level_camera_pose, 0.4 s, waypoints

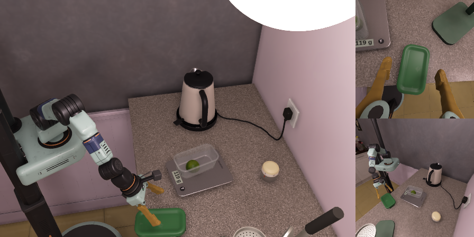R -68 980 609, 55 84 -2, -6 2 -100, 100. Camera 1080, 0 70 72, 100 0 0
R483745402555584498494502400100

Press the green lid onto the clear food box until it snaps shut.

R485756400557582500500500400100
